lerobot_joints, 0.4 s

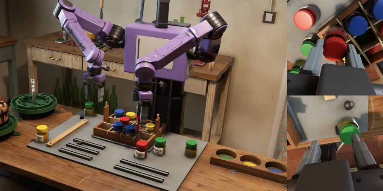R joints 143 54 28 139 79 69 -130, 344 -215 113, 0 1 -100, -5 -100 -1, 60. L joints 130 16 39 95 -30 -67 16, 513 103 151, 1 0 -100, -78 -63 0, 43. Torso joints 743. Base. Camera 1813 607 789, -87 -34 -36, -38 92 6
{"right_j1.pos": 142.5, "right_j2.pos": 53.7, "right_j3.pos": 28.0, "right_j4.pos": 139.0, "right_j5.pos": 79.5, "right_j6.pos": 69.3, "right_j7.pos": -129.5, "right_grip.pos": 64, "left_j1.pos": 129.8, "left_j2.pos": 16.0, "left_j3.pos": 39.2, "left_j4.pos": 95.5, "left_j5.pos": -29.6, "left_j6.pos": -66.8, "left_j7.pos": 16.1, "left_grip.pos": 46, "t1.pos": 743.4, "forward.pos": 0.0, "left.pos": 0.0, "turn_left.pos": 0.0}

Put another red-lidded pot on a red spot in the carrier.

{"right_j1.pos": 149.6, "right_j2.pos": 59.7, "right_j3.pos": 19.1, "right_j4.pos": 140.7, "right_j5.pos": 76.0, "right_j6.pos": 71.9, "right_j7.pos": -135.2, "right_grip.pos": 64, "left_j1.pos": 130.5, "left_j2.pos": 16.7, "left_j3.pos": 37.0, "left_j4.pos": 99.7, "left_j5.pos": -31.8, "left_j6.pos": -62.7, "left_j7.pos": 19.3, "left_grip.pos": 35, "t1.pos": 743.5, "forward.pos": 0.0, "left.pos": 0.0, "turn_left.pos": 0.0}
